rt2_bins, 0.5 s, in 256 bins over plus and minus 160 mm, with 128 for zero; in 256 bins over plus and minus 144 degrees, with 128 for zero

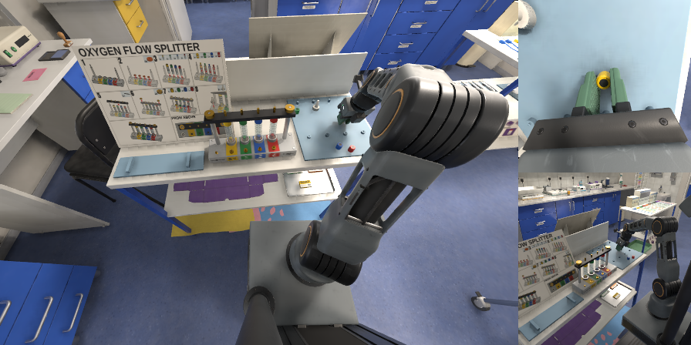R 528 -168 31, 35 4 -94, 10 -100 0, 18. Base. Camera 8 165 495, 52 -1 -86, -1 -100 0

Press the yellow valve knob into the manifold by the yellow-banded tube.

0 90 169 152 128 128 128 254 128 128 128
